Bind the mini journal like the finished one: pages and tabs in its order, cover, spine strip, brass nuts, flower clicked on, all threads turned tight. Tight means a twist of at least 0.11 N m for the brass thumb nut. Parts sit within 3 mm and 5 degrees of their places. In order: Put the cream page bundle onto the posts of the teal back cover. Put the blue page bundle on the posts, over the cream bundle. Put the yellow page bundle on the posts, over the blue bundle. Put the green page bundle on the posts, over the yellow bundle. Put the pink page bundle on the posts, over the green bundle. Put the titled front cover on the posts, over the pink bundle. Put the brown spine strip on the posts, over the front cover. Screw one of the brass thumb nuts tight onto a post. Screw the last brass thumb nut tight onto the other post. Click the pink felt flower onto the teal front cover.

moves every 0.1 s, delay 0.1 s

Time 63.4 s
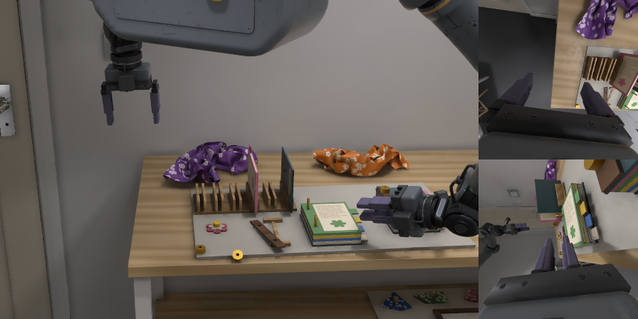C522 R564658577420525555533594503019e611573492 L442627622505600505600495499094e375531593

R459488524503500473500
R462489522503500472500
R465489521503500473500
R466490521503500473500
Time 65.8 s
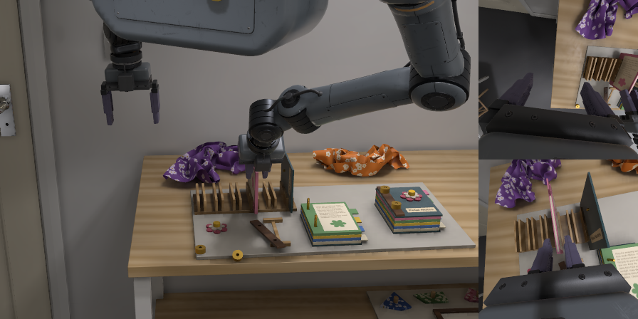C522 R512654610493579561599500510026e586575532 L442627622505600505600495499094e375531593

hold
hold
R500500500500500500474
hold
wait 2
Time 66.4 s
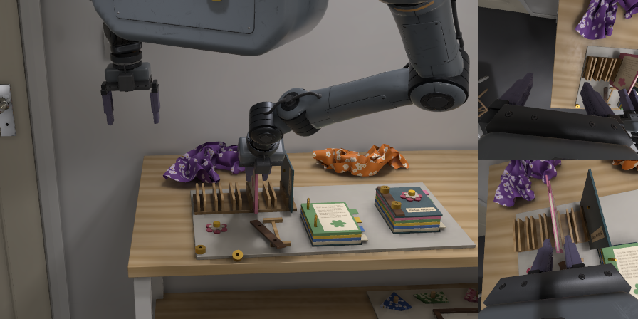C522 R512655610493579561599501510026e585575532 L442627622505600505600495499094e375531593

hold
hold
hold
hold
R500487500
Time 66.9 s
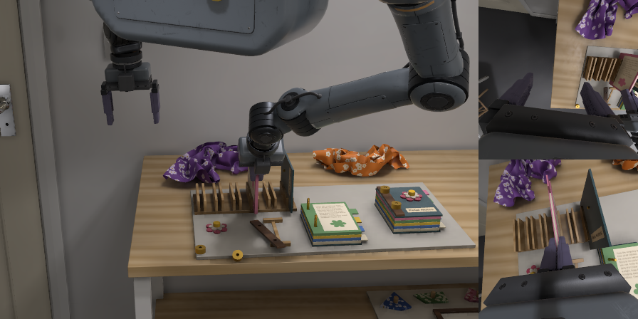C522 R512655610493579561599501510006e585575532 L442627622505600505600495499094e375531593

R500473500
R501467501
R503469499500500501500
R513472493499500505500
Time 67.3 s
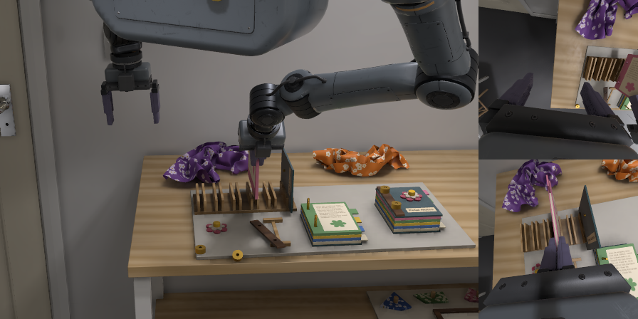C522 R512644610493579561599501510006e588574531 L442627622505600505600495499094e375531593

R526477486499500511500
R539483478498500518500
R546486474497500524500
R548487472496500529500
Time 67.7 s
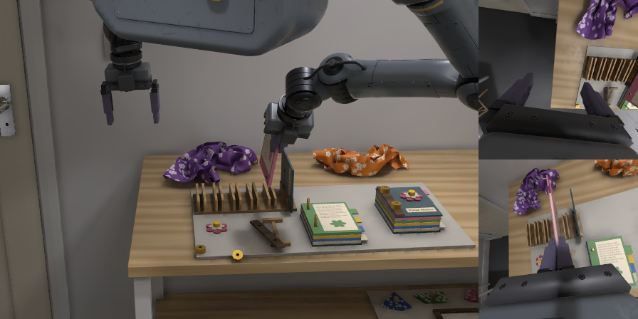C522 R525634602477577559597522510006e603572519 L442627622505600505600495499094e375531593

R546487472496500531500
R545488473496500532500
R544492475496500532500
R542504477496500532500
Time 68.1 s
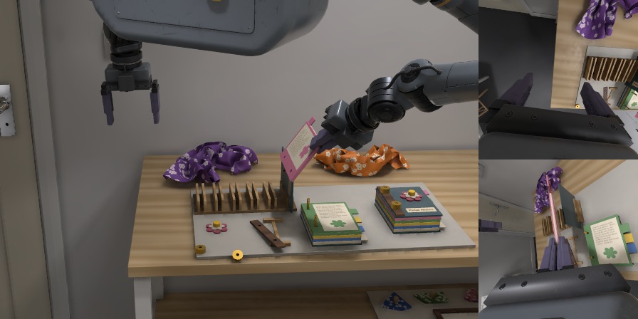C522 R545629590444561556577564507006e621562493 L442627622505600505600495499094e375531593

R538517478497500533500
R529532482497501531500
R521543487497500529500
R512546493497500526500
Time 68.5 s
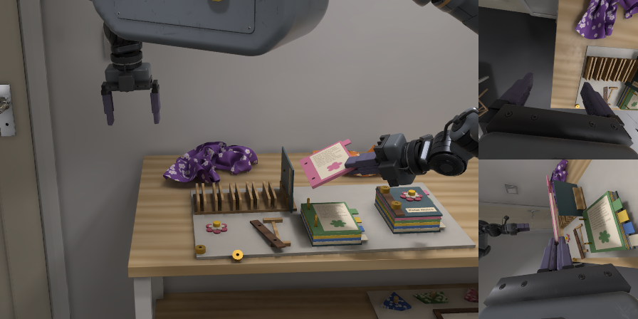C522 R560639580422531554539592504006e621562483 L442627622505600505600495499094e375531593

R506545496497500521500
R503539498498500514500
R501529500499500509500
R501517500
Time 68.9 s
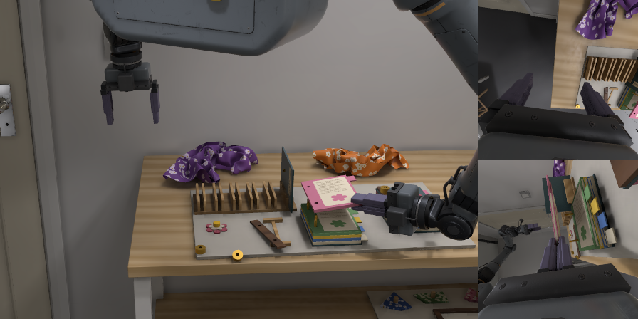C522 R562657579416509553511599501006e606577496 L442627622505600505600495499094e375531593

R501506500500501501500
R502501500
R500500500500500500500
R499500500
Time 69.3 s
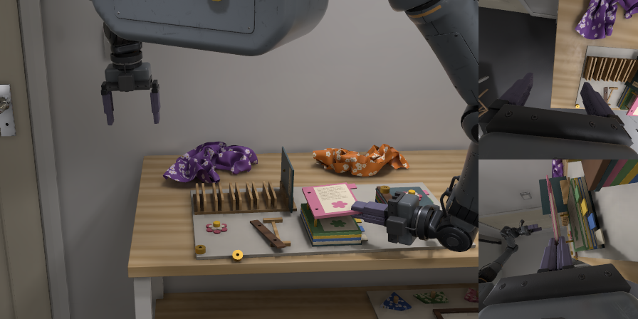C522 R563660579416507554509600501006e601581501 L442627622505600505600495499094e375531593

R500502500
R500504499
R499505499
R500505500
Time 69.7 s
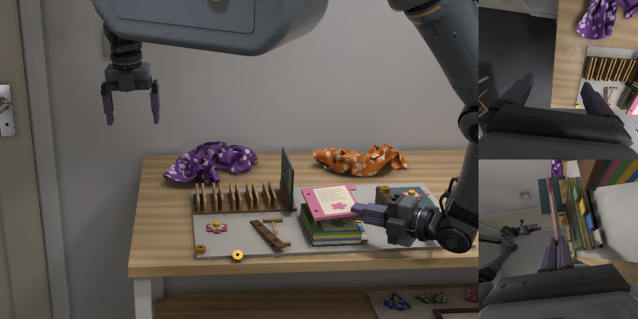C522 R562661578416507553509600501006e601581502 L442627622505600505600495499094e375531593

R501505500500500499500
R501504501500500498500
R501502501500500498500
R499501502
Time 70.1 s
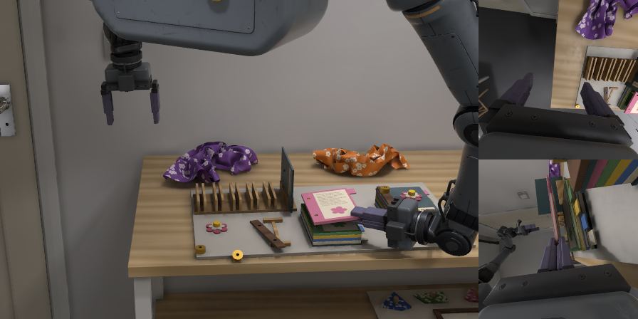C522 R563663578416509553511599501006e599582503 L442627622505600505600495499094e375531593

R498501501501500499500
R498501499501500498500
R499501497
R500501497500500499500
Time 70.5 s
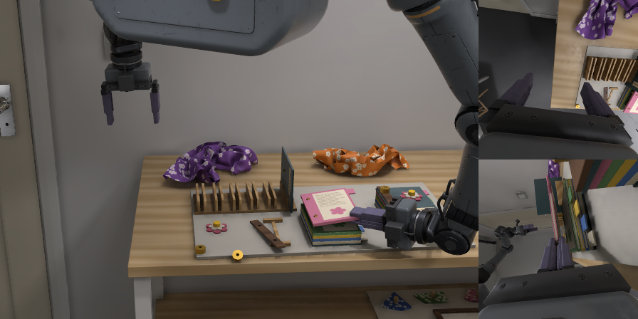C522 R562664579416510554513599501006e599582503 L442627622505600505600495499094e375531593

R501500499500500499500
R502501500
R501502501500499497500
R499504500501500493500
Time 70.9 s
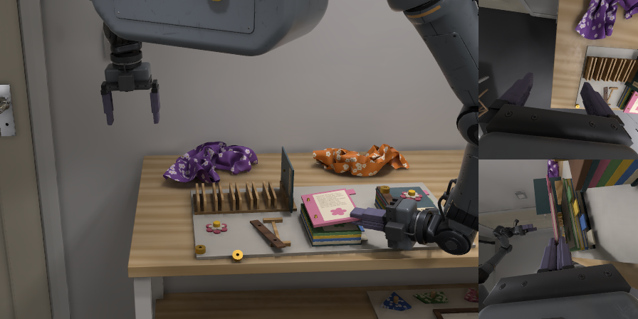C522 R562664578416511554514599501006e600581502 L442627622505600505600495499094e375531593

R499503499501500494500
hold
hold
hold
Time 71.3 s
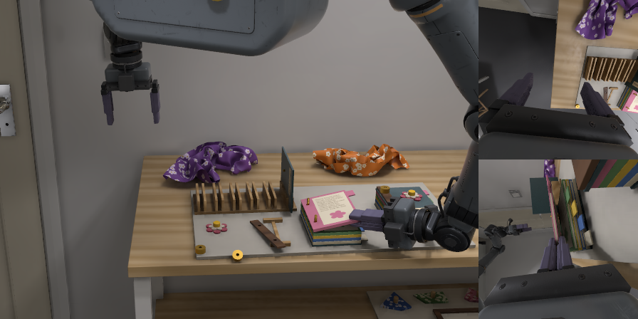C522 R562665578417516554521598502006e602580500 L442627622505600505600495499094e375531593

R500500500500500500513
hold
hold
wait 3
R502500499
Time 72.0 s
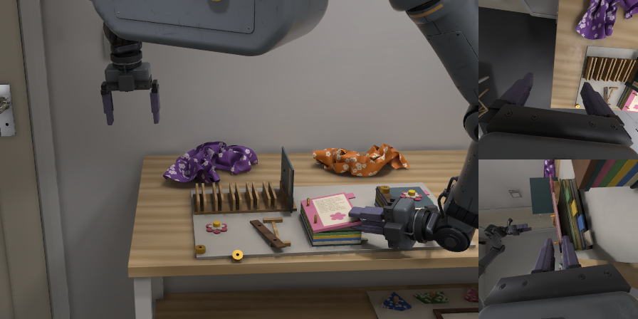C522 R562665578417516554521598502019e602580500 L442627622505600505600495499094e375531593

R510500494
R519499489
R522494488
R518488490
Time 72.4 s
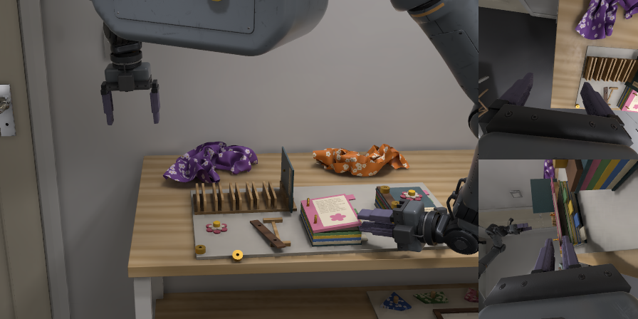C522 R567665575417517554521598502019e603579499 L442627622505600505600495499094e375531593

R511486493
R505487496
R501492499
hold
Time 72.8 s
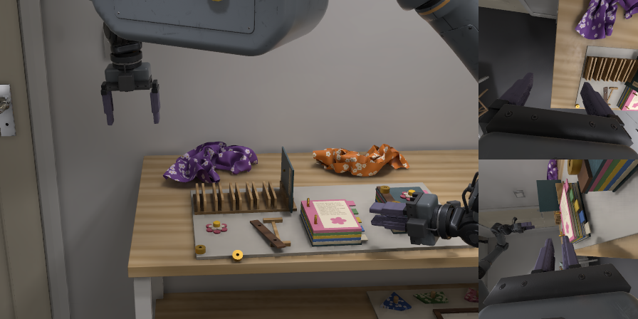C522 R572659572417516554521598502019e609575494 L442627622505600505600495499094e375531593

hold
R500500500
R498499502500500498507
R488495510501500493500
R478490519502500487500
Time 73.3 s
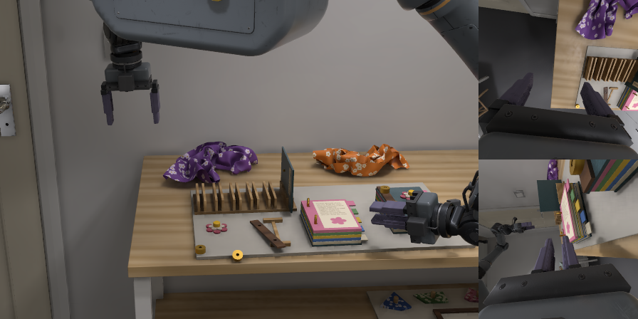C522 R571659572417517554522598502019e610575493 L442627622505600505600495499094e375531593

R473488524502500480500
R473488525503500475500
R474489524503500474500
R476490522503500474500
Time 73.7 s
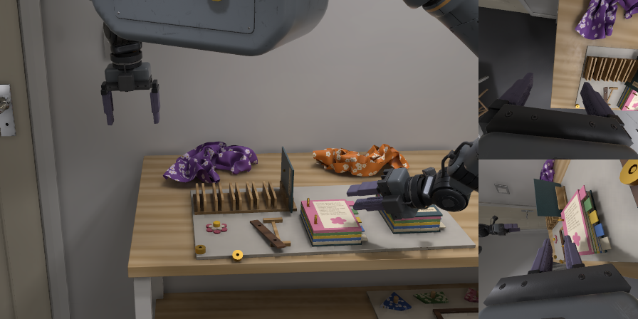C522 R561654583425538554548587505026e615569491 L442627622505600505600495499094e375531593

R478491521503500473500
R480491521503500473500
R479491521503500473500e497498524
R479491522503500473500
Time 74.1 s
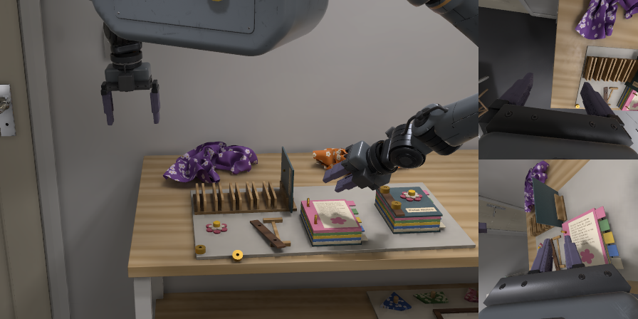C522 R551650592446562556579561508026e617566495 L442627622505600505600495499094e375531593

R479490523503501474500
R478489524503501474500
R477489525503500476500
R477490524502500479500
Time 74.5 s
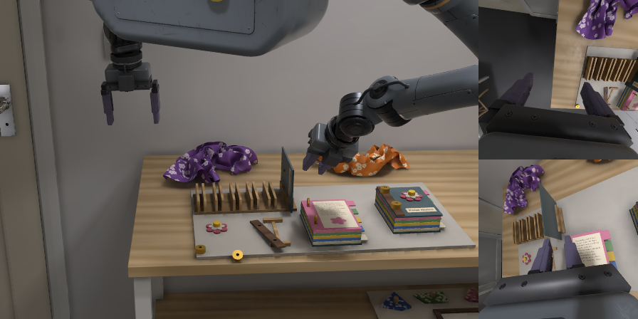C522 R541645602474576559596525510026e612567510 L442627622505600505600495499094e375531593

R480495519502501485500
R485499515501500490500
R493501507500500495500
R498500502
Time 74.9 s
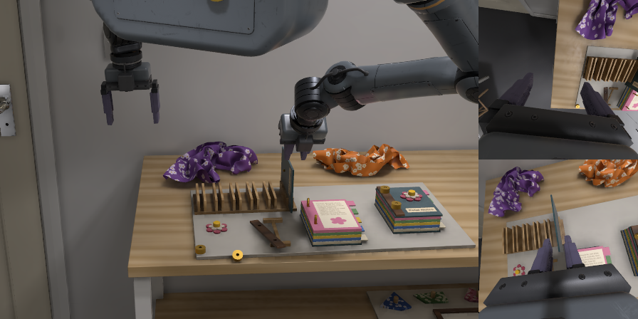C522 R533642611493579561599501510026e602570524 L442627622505600505600495499094e375531593

hold
hold
R500510500
R500520500
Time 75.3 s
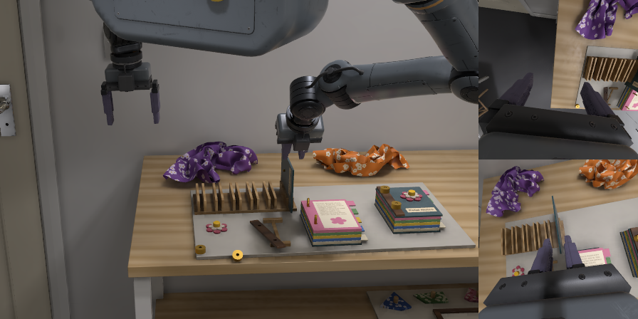C522 R532642612494579561599500510026e601570525 L442627622505600505600495499094e375531593

R500522500
R500519500
R500515500
R500510500
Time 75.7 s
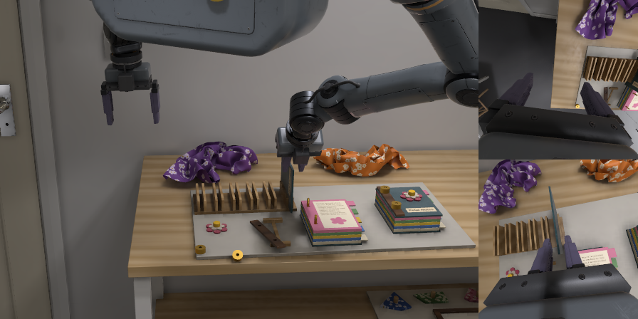C522 R532651612494579561600500510026e599572525 L442627622505600505600495499094e375531593

R500504500
hold
hold
R500500500500500500474
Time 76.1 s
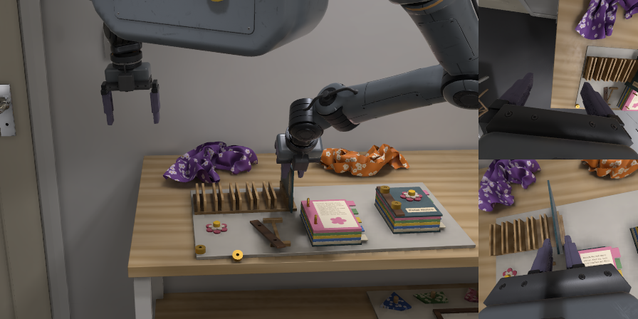C522 R532654612494579561599500510026e598572525 L442627622505600505600495499094e375531593

hold
hold
hold
hold
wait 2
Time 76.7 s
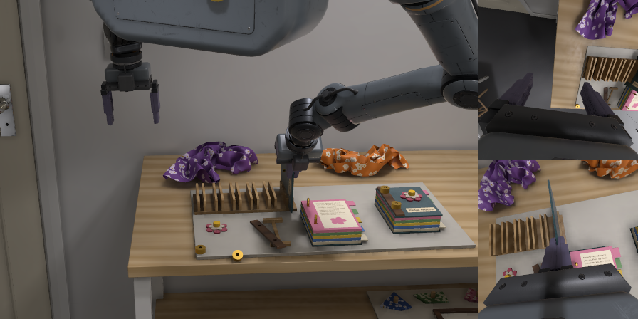C522 R532654612494579561599500510003e598572525 L442627622505600505600495499094e375531593

hold
R500487500
R500473500
R501467501
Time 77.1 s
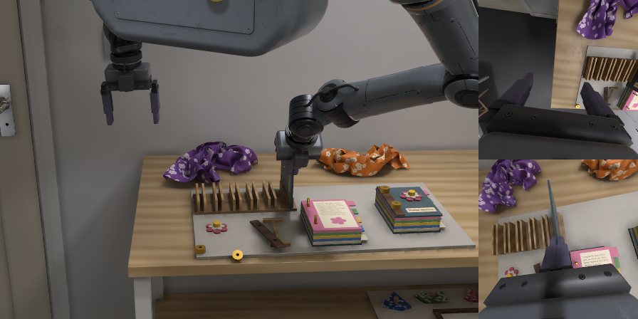C522 R532650612494579561599500510003e598572525 L442627622505600505600495499094e375531593

R502470498500500502500
R511485489499500509500
R522500479498500518500
R525510473497500526500
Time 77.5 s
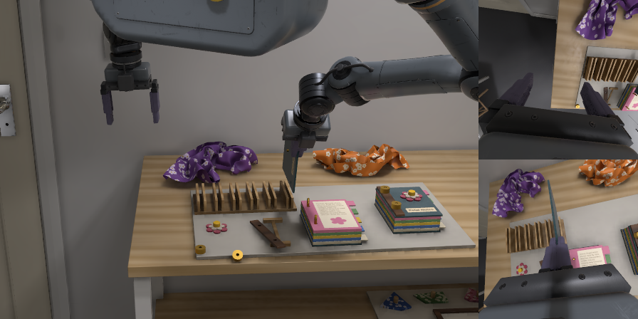C522 R535641609486579560599510510003e604569521 L442627622505600505600495499094e375531593

R523513474496500531500
R521514476496500533500
R520512478497500533500
R519512479496500533500
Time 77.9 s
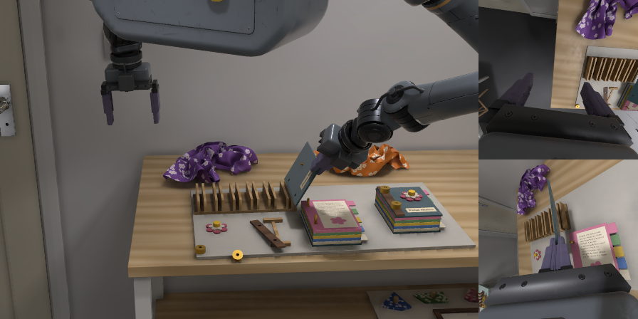C522 R545646597452567556584554508003e615567502 L442627622505600505600495499094e375531593

R519512480496500533500
R519513480496500533500
R519514479496500533500
R520515480497500531500
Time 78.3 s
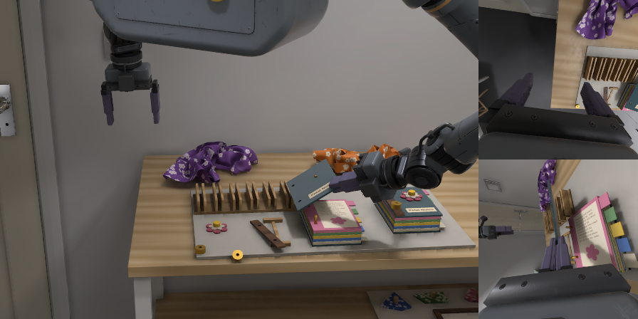C522 R554652588425538554548588504003e614570494 L442627622505600505600495499094e375531593

R521516480497500527500
R519516483498500521500
R515515486499500514500
R508509492499500507500
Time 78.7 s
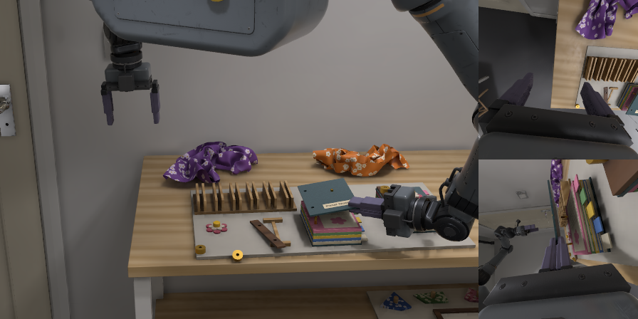C522 R562659580416510553513599501003e605579499 L442627622505600505600495499094e375531593

hold
hold
hold
hold
R500502501
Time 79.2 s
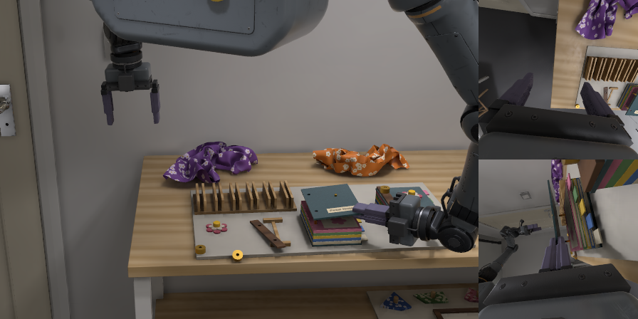C522 R563660578416507553509600501003e601581501 L442627622505600505600495499094e375531593

R500504501
R499504500
R500504500
R501504500501500499500
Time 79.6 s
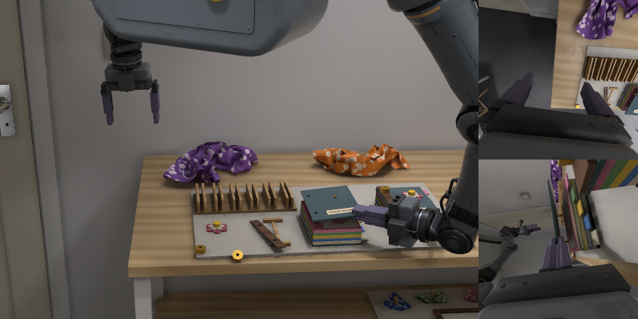C522 R563662579416507553509600501003e600581503 L442627622505600505600495499094e375531593

R501503501501500497500
R500502501500500497500
R499501501500500497500
R498500500
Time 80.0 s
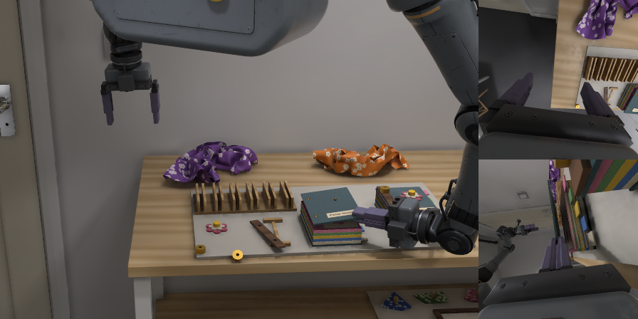C522 R563663579416509553512599501003e600581503 L442627622505600505600495499094e375531593

R498500499500500498500
R499500498500500498500
R501500497501500498500
R502500499501500498500
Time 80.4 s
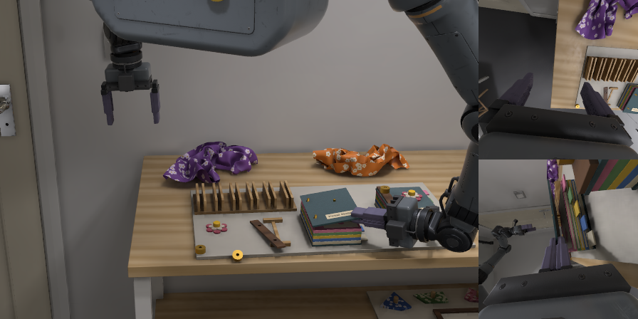C522 R563663578416513553516599501003e602580501 L442627622505600505600495499094e375531593

R502501501500500498500
R500501501500500497500
R499500501500500497500
R500500500500500498500
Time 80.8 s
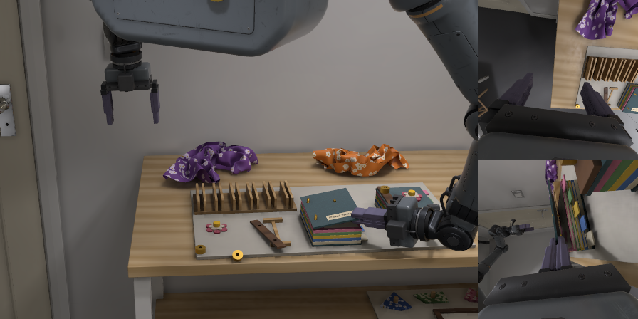C522 R563664579417515553519598502003e603580500 L442627622505600505600495499094e375531593

hold
R500500500
hold
R500500500500500500513
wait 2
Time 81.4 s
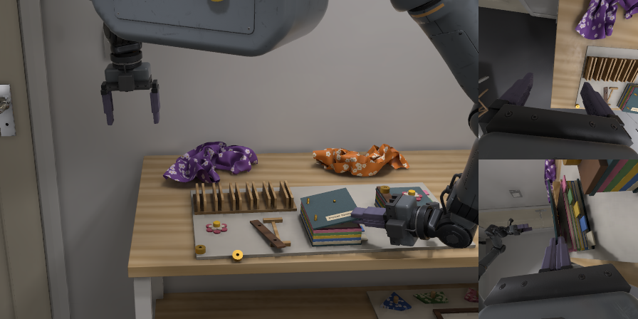C522 R563664578417517553521598502003e604579500 L442627622505600505600495499094e375531593

hold
hold
hold
R501500499
R509500494
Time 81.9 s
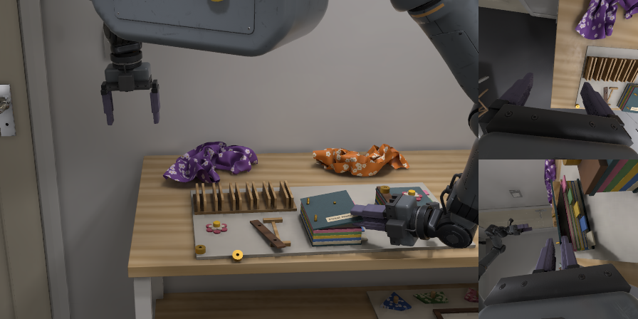C522 R563664578417517553521598502016e604579500 L442627622505600505600495499094e375531593

R518499489
R521494488
R518489490
R511486494
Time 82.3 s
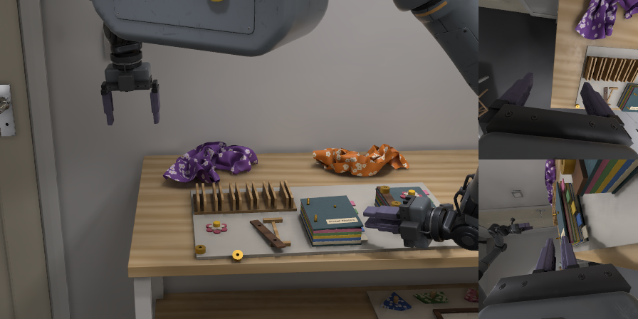C522 R570662574417517553521598502016e606578497 L442627622505600505600495499094e375531593

R505486497
R502491498
hold
R500500500
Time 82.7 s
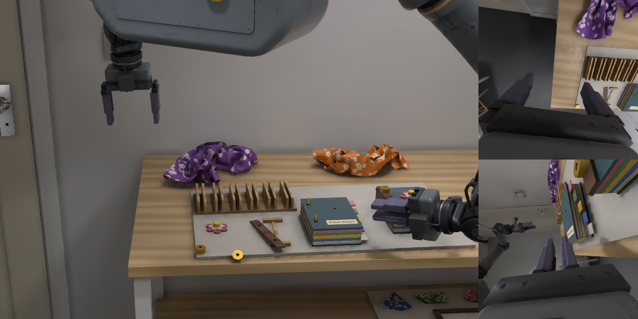C522 R572657572417517553521598502016e611574493 L442627622505600505600495499094e375531593

hold
R497500501501500499520
R484497503503501493500
R469494506505501485500
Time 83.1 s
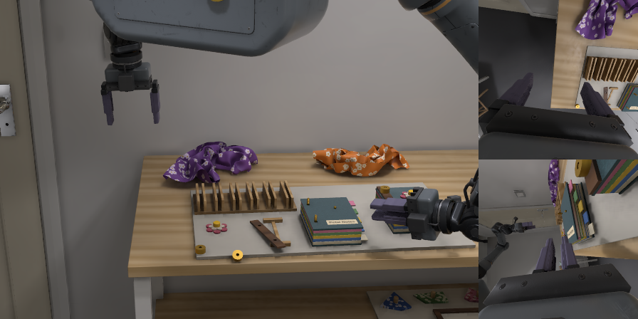C522 R571657573417518554523597503016e611574493 L442627622505600505600495499094e375531593

R456493508508501475500
R448494510510500466500
R447497510510498461500
R450499510509496459500
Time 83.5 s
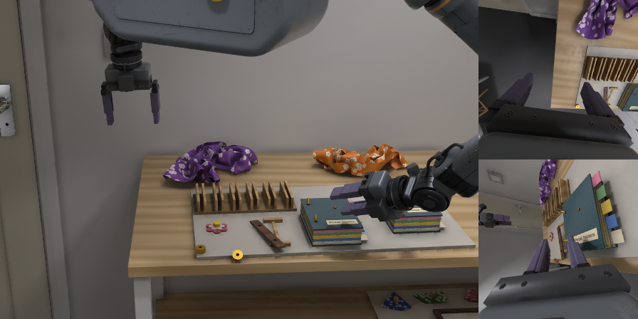C522 R551655577431544557561578514036e615570485 L442627622505600505600495499094e375531593

R450505509507493458500
R450512509504490458500
R454518508502490464500
R460521507500491470500
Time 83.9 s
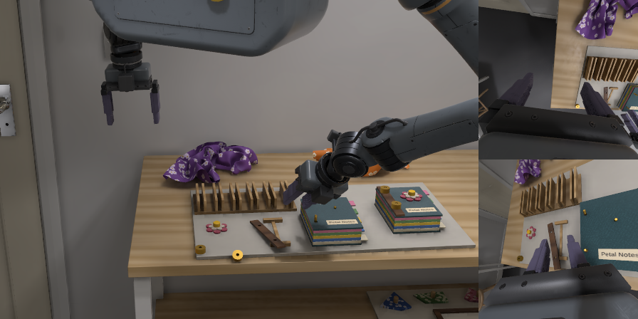C522 R529658582461573555592527529036e611574494 L442627622505600505600495499094e375531593

R470521504499494479500
R478517504499496487500
R490510501499498494500
R497503500
